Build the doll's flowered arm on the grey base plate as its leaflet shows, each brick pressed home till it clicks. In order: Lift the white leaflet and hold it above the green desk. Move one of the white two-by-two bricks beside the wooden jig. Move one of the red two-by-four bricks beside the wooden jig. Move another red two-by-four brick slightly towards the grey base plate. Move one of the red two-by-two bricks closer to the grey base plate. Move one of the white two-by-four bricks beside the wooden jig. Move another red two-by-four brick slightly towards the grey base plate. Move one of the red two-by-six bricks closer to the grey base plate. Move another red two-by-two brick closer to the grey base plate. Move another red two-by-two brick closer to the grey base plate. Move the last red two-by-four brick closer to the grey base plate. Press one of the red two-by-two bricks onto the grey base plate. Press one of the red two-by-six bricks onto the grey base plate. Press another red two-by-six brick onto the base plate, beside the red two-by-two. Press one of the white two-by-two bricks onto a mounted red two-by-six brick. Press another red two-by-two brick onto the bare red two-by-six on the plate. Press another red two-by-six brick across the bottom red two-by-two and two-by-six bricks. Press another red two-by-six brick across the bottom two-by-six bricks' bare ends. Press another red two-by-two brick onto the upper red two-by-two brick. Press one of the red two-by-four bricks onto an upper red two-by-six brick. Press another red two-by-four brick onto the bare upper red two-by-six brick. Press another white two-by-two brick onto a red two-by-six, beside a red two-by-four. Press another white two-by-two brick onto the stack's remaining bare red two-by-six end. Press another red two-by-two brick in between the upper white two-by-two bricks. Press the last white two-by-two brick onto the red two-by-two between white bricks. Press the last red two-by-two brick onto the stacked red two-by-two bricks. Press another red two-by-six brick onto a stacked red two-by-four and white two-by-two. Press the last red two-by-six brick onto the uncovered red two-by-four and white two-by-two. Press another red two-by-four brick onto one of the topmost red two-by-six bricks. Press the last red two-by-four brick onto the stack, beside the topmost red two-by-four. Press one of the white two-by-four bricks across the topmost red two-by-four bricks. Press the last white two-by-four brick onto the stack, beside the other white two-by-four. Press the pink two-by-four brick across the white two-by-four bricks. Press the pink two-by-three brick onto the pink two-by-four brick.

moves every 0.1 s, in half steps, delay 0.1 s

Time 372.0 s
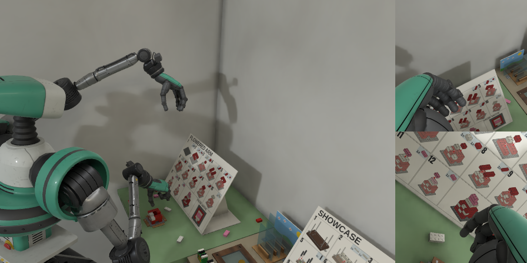C522 R468701534507600504587491549036t515511625i515582625m507543574r490540566l479539559e454685440 L481594537505594465409490460045t515483624i521423625m504423625r487423622l472420609e380584533

R490494505499484502500t500501499i500499500
R474488512499468502500t500505499i500494500e519490492
R461494518498456499500t500501500i500499500
R453502523498448499500
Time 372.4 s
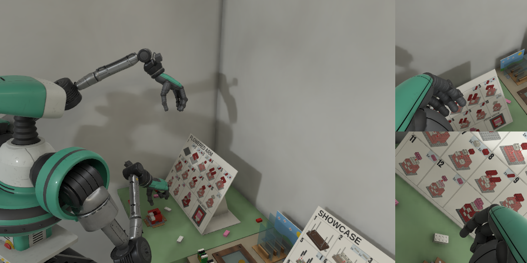C522 R465700536506600505579492561032t515514624i515579625m507543574r490540566l479539559e457684439 L481594537505594465409490460045t515483624i521423625m504423625r487423622l472420609e380583533

R450508526497444501500i500502500
R451510527499444502500
R450512526499446502500
R451512524499446502500
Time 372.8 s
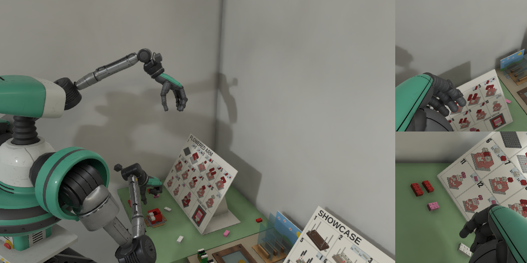C522 R455702541504600504548494588034t515513625i515581625m507543574r490540566l479539559e460682439 L481595538505593465409490460045t515483624i521423625m504423625r487423622l472420609e380584533

R451512524499444502500
R451514524497444501500
R451512527497444501500
R451514527499446502500
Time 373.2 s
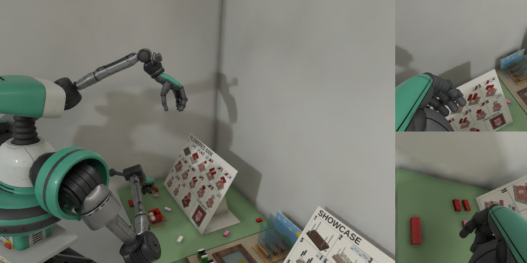C522 R444705546502600503510497599034t515513625i515581625m507543574r490540566l479539559e464680443 L481594537505594465409490460045t515483624i521423625m504423625r487423622l472420609e380584533

R450516526499446502500
R453518523499446502500
R464520518499454502500
R476522513499464502500
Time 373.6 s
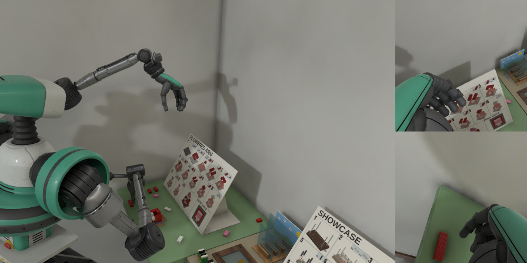C522 R434709551501600501471499596034t515513625i515581625m507543574r490540566l479539559e465677450 L481595537505594465409490460045t515483624i521423625m504423625r487423622l472420609e380584533

R489514507500480500500
R496504502
hold
hold
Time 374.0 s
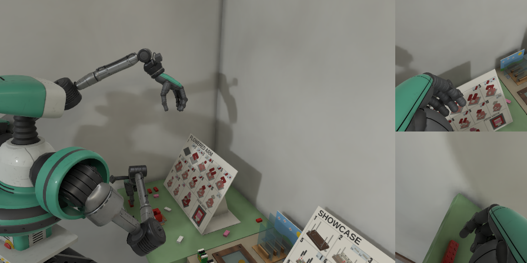C522 R432712553500600501459499591034t515513625i515581625m507543574r490540566l479539559e465677451 L481595537505594465409490460045t515483624i521423625m504423625r487423622l472420609e380584533

R498510503499498502500
R498522508
R499528506
R499526502
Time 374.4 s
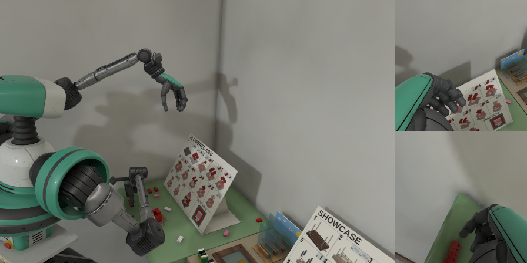C522 R432715554500600500459499591034t515513625i515581625m507543574r490540566l479539559e464677452 L481595538505593465409490460045t515483624i521423625m504423625r487423622l472420609e380584533

R498518499
R498510499
hold
hold
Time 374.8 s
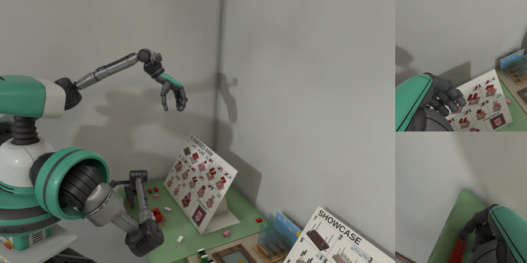C522 R432718554500600500459499591034t515513625i515581625m507543574r490540566l479539559e464678452 L481594537505594465409490460045t515483624i521423625m504423625r487423622l472420609e380584533

Rt500503500i500497500
R500502500502498501500t500505500i500495500
Ri500495500
R500502500t500505500i500495500
Rt500505500i500495500
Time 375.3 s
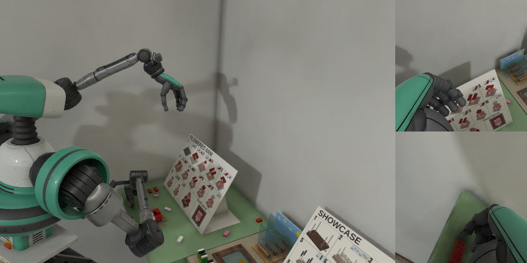C522 R432718554499600501458499591030t515515625i515575625m507543574r490540566l479539559e464678452 L481595537505594465409490460045t515483624i521423625m504423625r487423622l472420609e380584533

Rt500502500i500498500
Rt501507499i501495499m500500499r500500499l500501499
Rt501512498i501491498m500500497r500500497l500500497
Rt501513498i501490498
Rt501513498i501489498m500500497r500500497l501500497
R500498500m500500497r500500497
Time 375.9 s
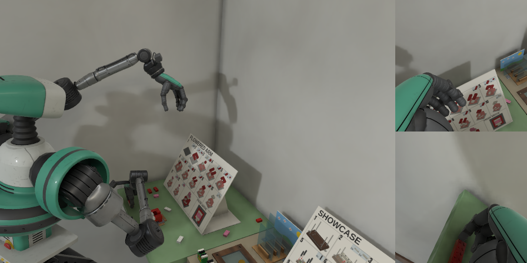C522 R432718554499600501458499591028t515516624i515574625m507543571r491540563l479539556e464678452 L481595537505594465409490460045t515483624i521423625m504423625r487423622l472420609e380584533

R501482498499506502500m500500497l501501498
R505464496499516502500m500500497r500500497l500500498
R516456484500534500500
R532458470498550499500m500500497r500500497l500500498
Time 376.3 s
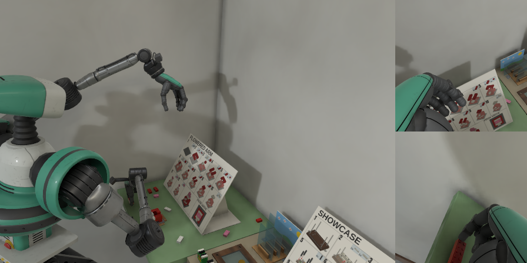C522 R433712552499600501470499595027t515517624i515574625m507543567r491540560l479539554e464678450 L481595538505593465409490460045t515483624i521423625m504423625r487423622l472420609e380584533

R543468460498558499500
R549478457499560502500t500512498m500500497r499501498
R553488455499560502500m500501498l500501499
R553492455498560499500
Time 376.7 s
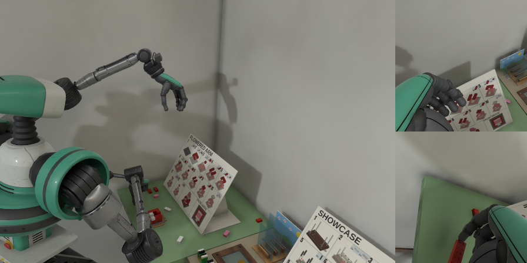C522 R443707543499600501512499599028t515517624i515574625m507544564r490540557l479540552e463680440 L481595537505593465409490460045t515483624i521423625m504423625r487423622l472420609e380584533

R551492454498560499500
R551492454497560501500m500501499r500502499l500501499
R554492453497560501500
R553492455498560499500
